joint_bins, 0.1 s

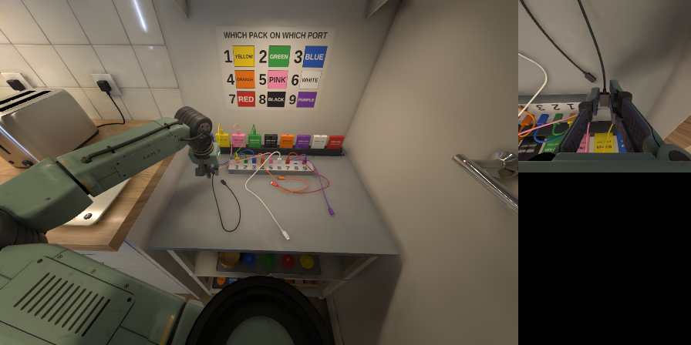R joints -82 107 86 114 -96 -74 -33, 702 180 76, 29 4 -96, 1 100 5, 16. Torso joints 596. Base. Head 1 45. Camera 238 1 529, 71 1 -70, 1 -100 0

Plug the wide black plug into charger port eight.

123 128 122 141 136 135 148 1 128 128 128 128 128 128
